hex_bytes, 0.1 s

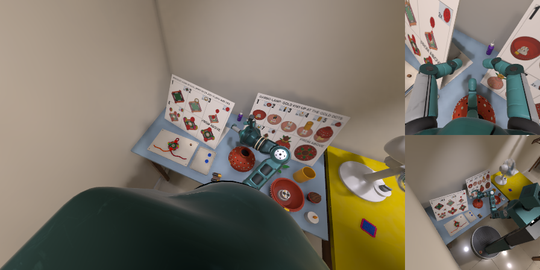R 194 560 411, -13 54 83, 92 38 -10, 46, tips 0 -31 153, 27 16 152, -27 16 152. Base. Camera 1487, 0 84 55, 100 0 0

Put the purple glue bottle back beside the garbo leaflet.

8297D07687CD84C85DB00800800800800800800800800800800800800
